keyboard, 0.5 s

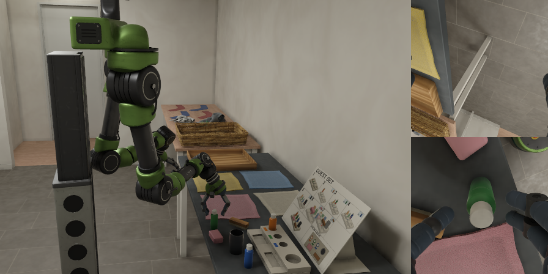R 62 747 1405, 0 100 0, -99 0 15, 51, tips 0 -35 145, 12 34 147, -12 34 147. L -194 684 1700, 22 88 43, -92 33 -21, 126, tips 0 75 145, 12 -74 147, -12 -74 147. Base. Camera 1632, 1 28 96, 100 -3 0

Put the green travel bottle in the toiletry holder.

R> d1 f14
